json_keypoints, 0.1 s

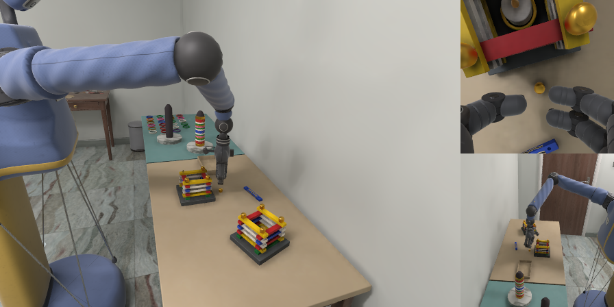R 749 -217 66, -1 0 -100, 40 92 -1, 23, tips 0 -24 160, 15 22 160, -15 22 160. Base. Camera 356 -1170 644, 38 84 -40, 92 -39 5
{"arm": {"points": [750.8, -217.3, 185.9, 740.6, -237.2, 66.0, 757.8, -197.3, 65.8], "thumb": [0.0, -24.0, 159.8], "index": [15.2, 22.1, 160.1], "middle": [-15.2, 21.9, 160.3]}, "base": [0.0, 0.0, 0.000]}

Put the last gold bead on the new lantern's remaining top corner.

{"arm": {"points": [751.7, -216.2, 176.3, 743.2, -236.3, 56.4, 759.6, -196.5, 56.2], "thumb": [0.0, -23.9, 159.1], "middle": [-15.2, 21.8, 160.4]}}
